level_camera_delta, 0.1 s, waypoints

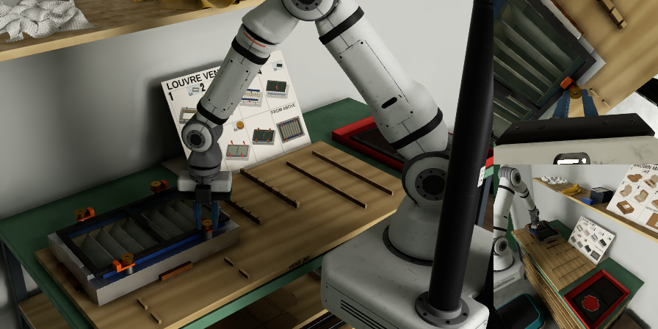R -97 786 1180, 0 100 1, 100 0 -6, 23. Camera 886, -1 48 88, 100 1 0

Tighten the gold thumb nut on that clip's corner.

R501500500500503500477
